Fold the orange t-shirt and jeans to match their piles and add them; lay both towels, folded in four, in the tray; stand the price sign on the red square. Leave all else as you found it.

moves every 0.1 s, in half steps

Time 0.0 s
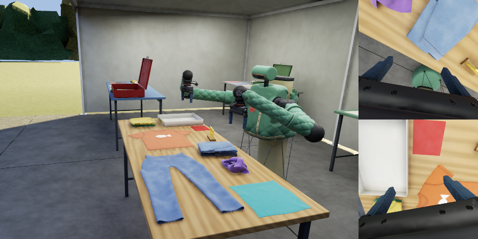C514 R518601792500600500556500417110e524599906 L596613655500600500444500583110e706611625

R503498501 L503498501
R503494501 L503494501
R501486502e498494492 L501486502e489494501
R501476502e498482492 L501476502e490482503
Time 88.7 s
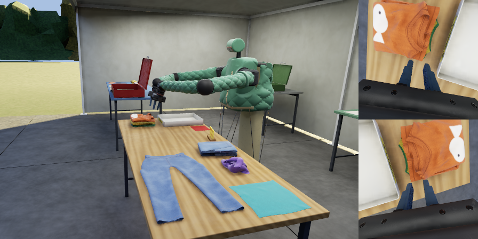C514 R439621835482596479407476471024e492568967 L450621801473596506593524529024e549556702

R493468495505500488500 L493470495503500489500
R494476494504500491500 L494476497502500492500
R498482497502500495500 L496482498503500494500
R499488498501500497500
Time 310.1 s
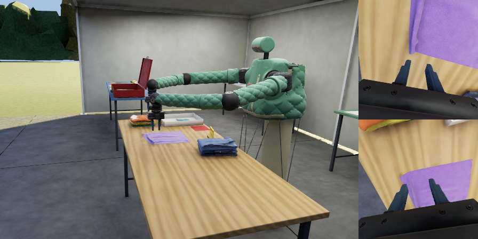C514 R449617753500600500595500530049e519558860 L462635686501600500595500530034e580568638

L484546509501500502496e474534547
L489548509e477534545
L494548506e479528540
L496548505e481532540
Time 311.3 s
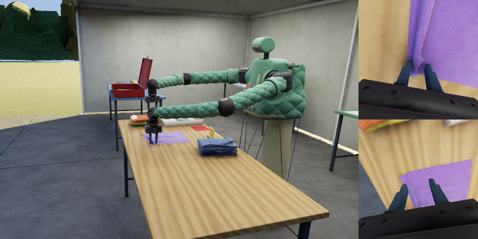C514 R449617754500600500595500530049e519558860 L457659688500600500595500530030e576580648

hold
L502504499500498500505
L499504498500498500510
L496504498500500500500
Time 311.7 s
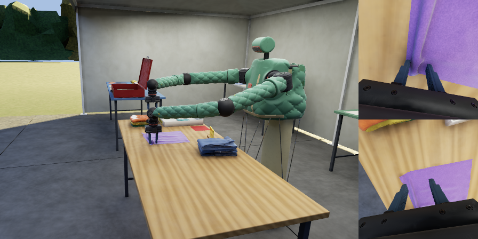C514 R449617754500600500595500530049e519559860 L457659688500600500595500531040e576580648

L496504498500500500509
L498504497
L498504497500500500505
L498504497
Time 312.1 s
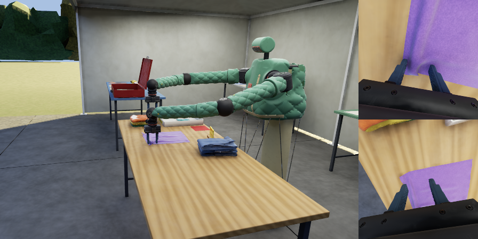C514 R449617754500600500595500530049e519559860 L455659688500600500595500530050e575579650

L498504497500500500505
L497504495
L498504497500500500505
L498504497
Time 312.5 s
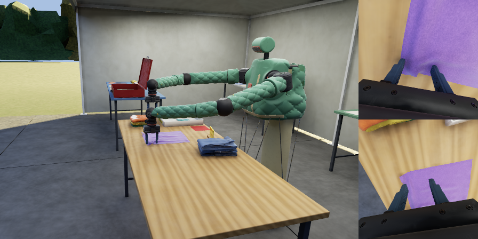C514 R449617754500600500595500530049e519559860 L454659688500600500595500530060e574579651

L498504497
hold
hold
hold
L502486499
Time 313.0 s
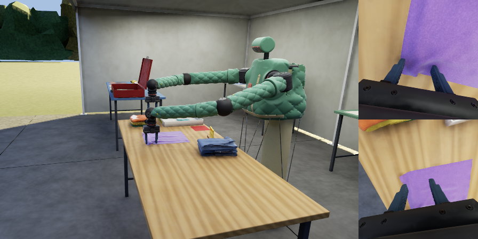C514 R449617754500600500595500530049e519559860 L454659687500600500595500530060e574579651

L502466499
L502442499
L506428499501498502503e489470504
L510428497501490502500e490474503
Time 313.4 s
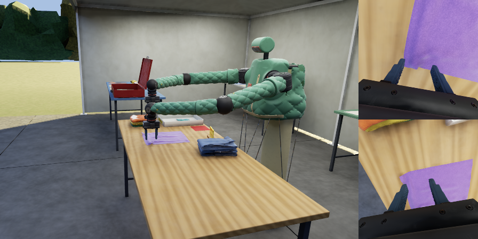C514 R449617753500600500595500530049e519559860 L454649687500600500595500531060e575574648

L513438495500480500506e494486506
L520446491500474500500e497490499
L527446487500474500503e505488488
L538448481502476499500e512488477
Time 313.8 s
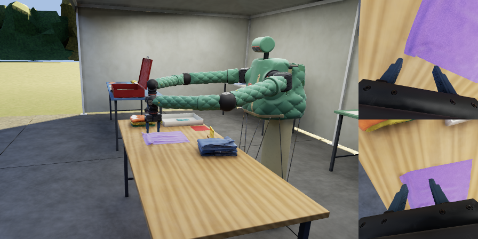C514 R449617754500600500595500530049e519558860 L458636686500600499588501547069e578569642

L547448478502474499500
L554452474500474500500
L563454469500474500506
L570458465502476499500
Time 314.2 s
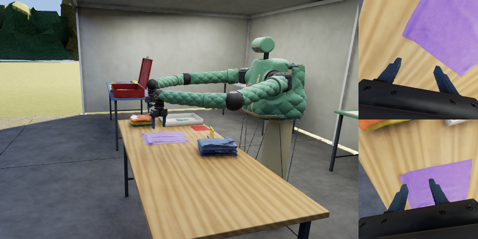C514 R449617753500600500595500530049e519558861 L469626680499600499577501564075e587565629

L573464463501476497500
L583468460501474497500e549494449
L589472459500474500504e558494444
L587478458500478500500e558498449
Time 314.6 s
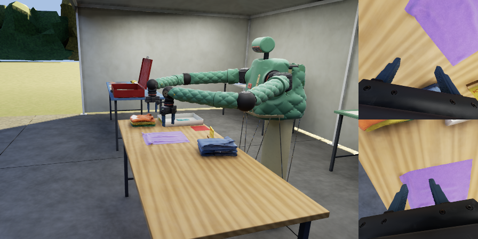C514 R449617753500600500595500530049e519559860 L486619672499600499563501577079e601563615

L580486462501482497500
L563490469501484497500
L543496483502490499500
L523498492
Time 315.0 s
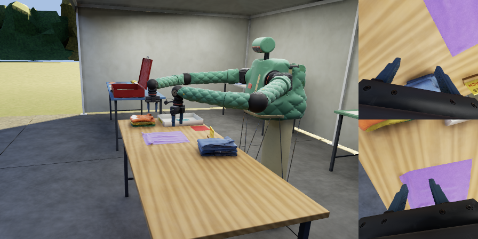C514 R449617753500600500595500530049e519559860 L500617665500600500554500584079e612563606

L508496498499498498500
hold
L502496503500500500500
L505498502
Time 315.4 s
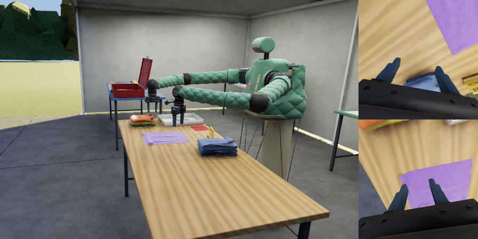C514 R449617753500600500595500530049e519559860 L501617665500600500553500585079e613563605

L520498495500494500500
L537496488500488500500
L555498480500480500500
L566500479500476500500
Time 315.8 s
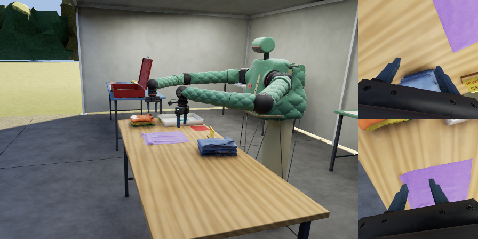C514 R449617753500600500595500530049e519559860 L508617662500600500545500589079e620563601

L570502477500474500500e548506475
L568504478500472500500e546500476
L563506481500472500500
L559508483502474499497
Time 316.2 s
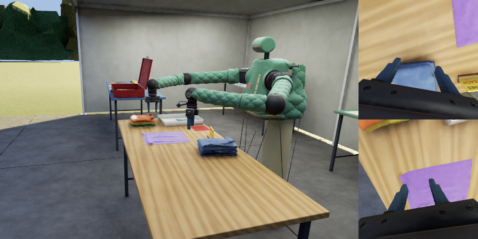C514 R449617753500600500595500530049e519559860 L523619657500600500526500597079e633563595

L555508483502474499500
L549510486499474498500
L546512488499472498500
L542514490500472500500
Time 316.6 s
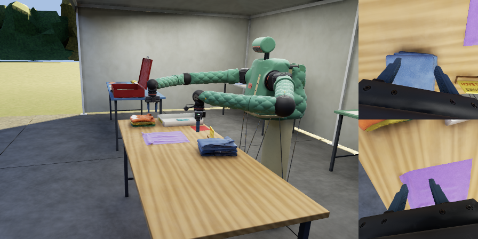C514 R449617753500600500595500530049e519559860 L534622653500600500505500600076e644564591

L538516490500476500500
L536520491500480500500
L533534493500488500500
L529546495
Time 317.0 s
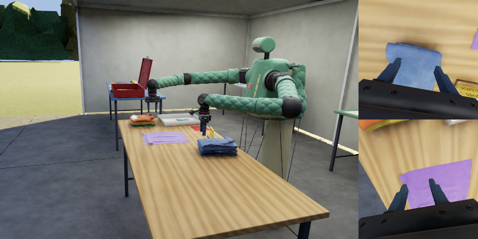C514 R449617753500600500595500530049e519559860 L541627651500600500491500600076e652566588

L520554498e504520502
L511556499e496520505
L504550500e488520507
L503544501
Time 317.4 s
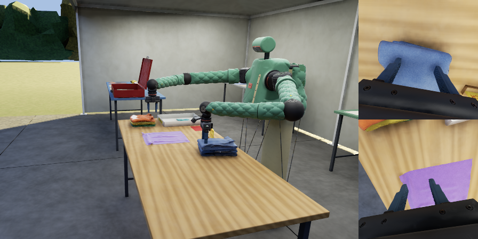C514 R449617753500600500595500530049e519559860 L544640650500600500491500600076e654569588

L501532502
L502520503
L502512503
hold
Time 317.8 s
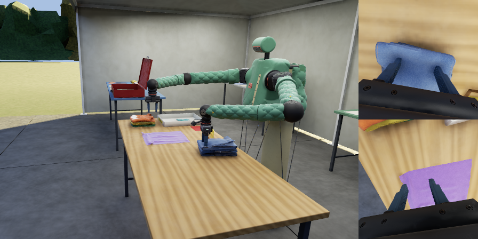C514 R449617753500600500595500530049e519559860 L544644650500600500490500600075e654571589

hold
L502512503
R501498502 L502508503
R504502502 L502488503
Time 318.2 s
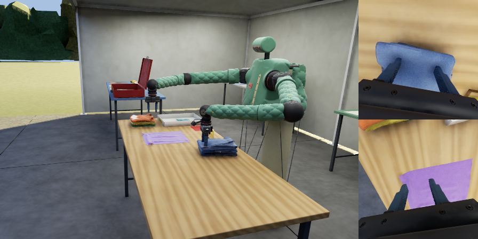C514 R449617753500600500595500530049e519559860 L544644650500600500491500600075e654571589

R508508502 L502462503
R513514502 L502432503
R516518500 L502414503500500500497
R517518502 L500436504500508500500e487482501
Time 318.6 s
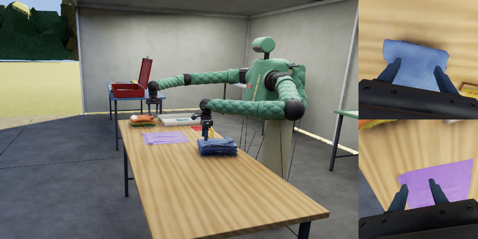C514 R451621753500600500595500530049e519561861 L544632650500600500491500600076e654567588

R515518503 L495472507500520500495e480492505
R514516501 L487492514499526498500e468502509
R513514499 L477498520499530498497e455506514
R513512499 L466498526500532500500
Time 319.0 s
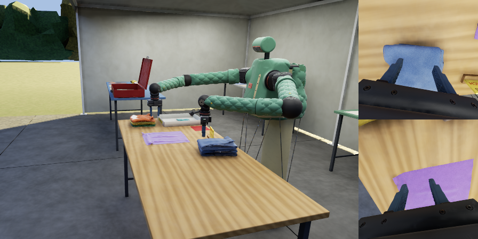C514 R454625752500600500595500530049e519563862 L541629652501600500509500600068e650565589

R514510501 L460496534500532500497
R515510503 L452496541500532500500
R515508503 L445496545498532501497
R516508500 L441496547499532503500
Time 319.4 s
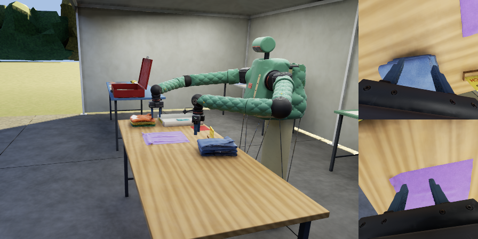C514 R457628752500600500595500530049e520564863 L530629660501600500533500594062e637567594

R515508498 L438498549501532502497
R515510498 L435498551500532500500e414506544
R514510501 L434498554500532500497e414500546
R514510501 L434498554498532501500e417504549
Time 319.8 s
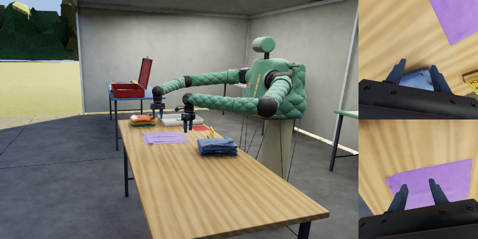C514 R460630752500600500595500530049e520565864 L515629671501600500556499583056e621567601

R514510501 L436498550498532501500
R514512501 L438498549500532500500
R513514502 L442498544501532502495
R513516499 L447500541499532503500
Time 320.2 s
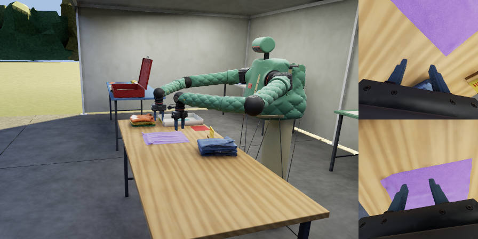C514 R462633752500600500595500530049e521567865 L503629680501600500572499569051e607568611

R513520499 L452502536498532501500
R513526499 L456510532500530500500
R513530499500502500500 L462524526501528502500
R512538498 L465548524501528502500e460522543
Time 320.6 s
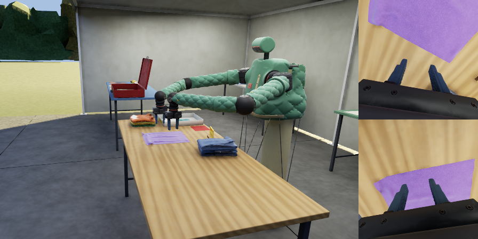C514 R465640752500600500596500530049e521570865 L491633688501600500588499548051e597570619

R511546499500502500500 L467568523499526503500
R512548500500504500500 L472576520498522501500
R509544500e501524481 L478572515500518500500
R506532499 L484552512501514502500
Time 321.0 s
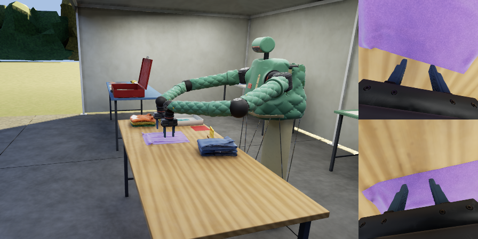C514 R466651751501600500596499528049e522575864 L484649692501600500595499532051e591576627

R506520499 L491536508501510502500
R506508499 L496518505
R504500500 L501502502498502501500
hold
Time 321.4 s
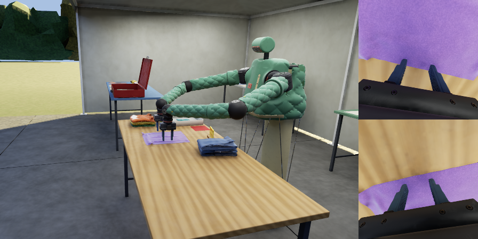C514 R467654751501600500596500528049e522576864 L482654694500600500596500527051e590579629

hold
R502496499500502500500
hold
L501498497
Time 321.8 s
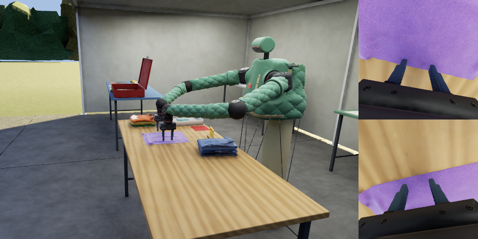C514 R467654751501600500596499527049e522576864 L482654694500600499596500527051e590578629

hold
hold
hold
R503500501 L502500499
R503504501 L502504499
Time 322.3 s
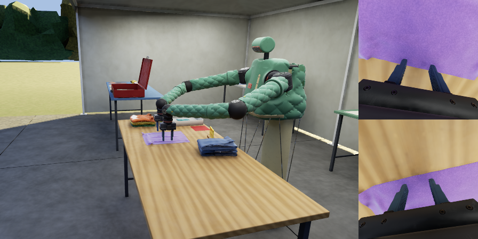C514 R467654751501600500596499527049e522576864 L482654693500600499596500527051e590579629

R502508499 L503508501
R502508499 L503508501
R500510500 L503510498
R501510502 L503510498
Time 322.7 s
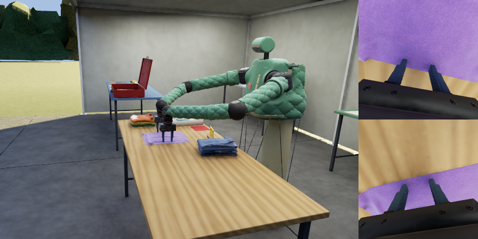C514 R467657751501600500596499527049e522577863 L482656693500600499596500527051e590580629

R503508501 L504510500
R502506499 L503508501
R502506499 L502506499
L502506499
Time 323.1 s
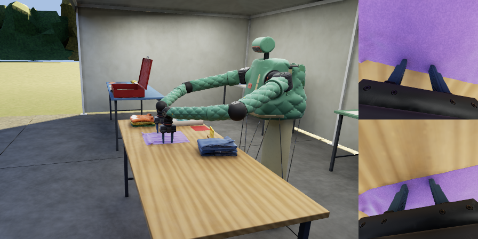C514 R467659751500600500596500527049e523578863 L482659693500600499596500527051e590581630

hold
R502504499500500500500
hold
R503504501
R503504501500500500490 L502506499500500500490
R503504501500500500490
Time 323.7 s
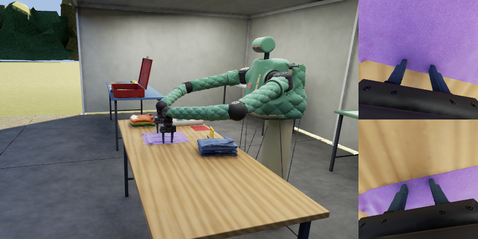C514 R467659751500600500596500527049e523578863 L482659693500600499596500527051e590581630

R503506501500500500490
hold
hold
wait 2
R503504501500500500503
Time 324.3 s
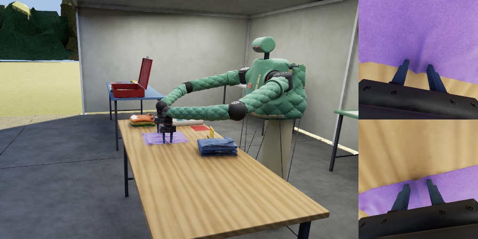C514 R467659751500600500596500527039e523578863 L482659693500600499596500527041e590581630

hold
R503506501500500500497
hold
hold
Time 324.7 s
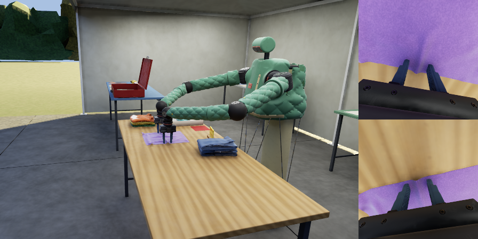C514 R467659751500600500596500527039e523578863 L482659693500600499596500527041e590581630

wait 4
R504504500500500500503
hold
hold
R503506501500500500497
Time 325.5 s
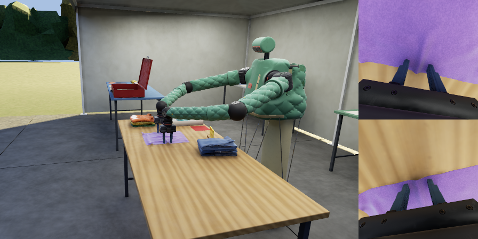C514 R467659751500600500596500527042e523578863 L482659693500600499596500527041e590581630

hold
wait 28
R503504501500500500503
R503504501500500500490 L503506501500500500490
R503504501500500500490
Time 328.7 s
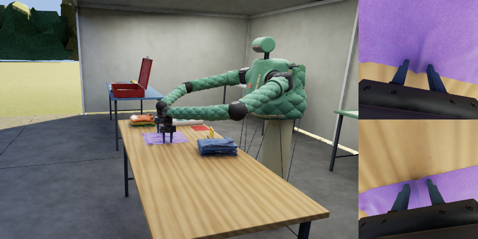C514 R467659751500600500596500527041e522578863 L482659693500600499596500527041e590581630

R503504501500500500490
hold
hold
hold
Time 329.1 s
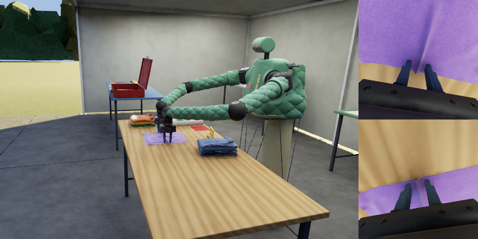C514 R467659751500600500596500527031e522578863 L482659693500600499596500527031e590581630

R504504500500500500490 L504506500501500502490
hold
hold
R503506501 L503506501
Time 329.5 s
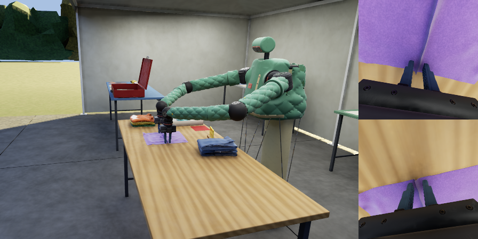C514 R467659751500600500596500527021e522578863 L482659693500600500596500527021e590581630

R503506501500500500490 L503506501500502500490
R503504501500500500490 L503506501500502500490
R503504501500500500494 L503506501500500500494
R503506501500500500494 L503506501500500500494
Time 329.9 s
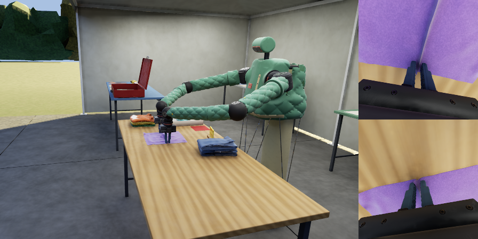C514 R467659751500600500596500527012e522578863 L482659693500600500596500527012e590581630

R503506501500500500494 L503506501500500500494
hold
hold
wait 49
R503494501 L503494501e492498509
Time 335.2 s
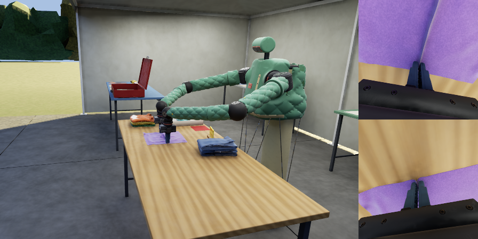C514 R467658751500600500596500527004e522578863 L482659693500600500596500527003e590581630

R501480502499498498500 L503480501
R498462501 L503460501500498500495
R497444499500498500500 L504444500500496500500
R496440498501496502500 L503440498500496500500
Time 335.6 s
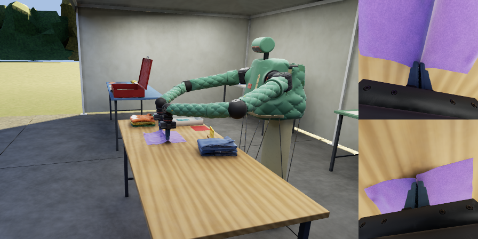C514 R466650751500600500596500528003e522575864 L482650693500600499596500529002e590577628

R495444496 L503444498
R494448497499498503500 L502448499501498502500
R490446494498498504500 L497446499500498504500e490476503
R488446495498498505500 L493446499497498506500e490476506
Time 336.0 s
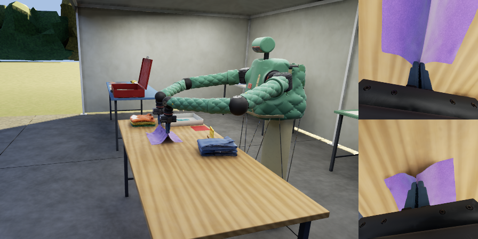C514 R463639750498600499595502530003e521570864 L482639693498600499595502530002e591572626

R486444496498500508500 L489444497496500509500e490480506
R484442495496500509500e493476488 L485444494497500511500
R483448494498500508500 L480446493498500508500
R480450493499500510500 L477450492498500508500
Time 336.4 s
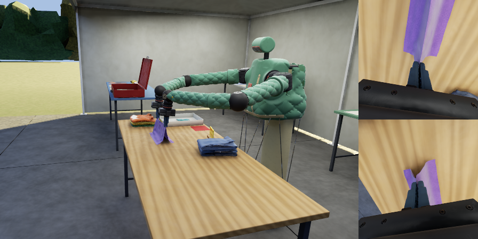C514 R459627749491600497595509530003e520564865 L477627691491600497595509530002e590566625

R477456492497500511500 L474456491497500511500
R472460491497500511500 L472462491497500511500
R469464490497500511500 L469464490495500512500
R465470487495500512500 L465468487496500514500
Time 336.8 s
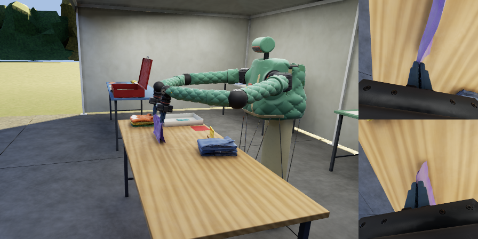C514 R452619747483598495594518530003e520560864 L470619689483598494594518530002e589562626

R461472488496500514500 L461470488496500514500
R463476487497500511500 L461476488497500511500
R463480487497500511500 L463482487497500511500
R472486491498500508500 L471488489498500508500
